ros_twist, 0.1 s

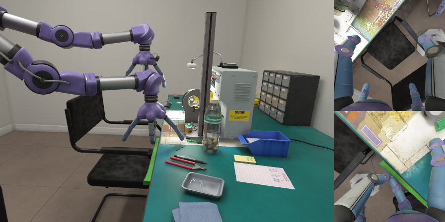R 715 -194 760, 4 -2 -100, -45 -89 0, 0, tips 0 -7 179, 131 0 168, 0 9 179, -133 0 168. L 779 99 976, 0 0 -100, -48 -88 0, 195, tips 0 110 179, 110 0 179, 0 -110 179, -110 0 179. Camera 366 -1048 1140, 42 87 -25, 90 -43 3

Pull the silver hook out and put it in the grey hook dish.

right_twist: {linear: {x: 0.000, y: 0.000, z: 0.010}, angular: {x: 0.00, y: 0.00, z: 0.00}}
right_gripper: {position: 0.000}
right_thumb: {thumb_x: 0.000, thumb_y: 0.000, thumb_z: 0.000}
right_index: {index_x: -0.013, index_y: 0.000, index_z: 0.004}
right_middle: {middle_x: 0.000, middle_y: 0.000, middle_z: 0.000}
right_ring: {ring_x: 0.045, ring_y: 0.000, ring_z: 0.035}
left_twist: {linear: {x: 0.000, y: 0.000, z: 0.000}, angular: {x: 0.00, y: 0.00, z: 0.00}}
left_gripper: {position: 0.195}
left_thumb: {thumb_x: 0.000, thumb_y: 0.000, thumb_z: 0.000}
left_index: {index_x: 0.000, index_y: 0.000, index_z: 0.000}
left_middle: {middle_x: 0.000, middle_y: 0.000, middle_z: 0.000}
left_ring: {ring_x: 0.000, ring_y: 0.000, ring_z: 0.000}
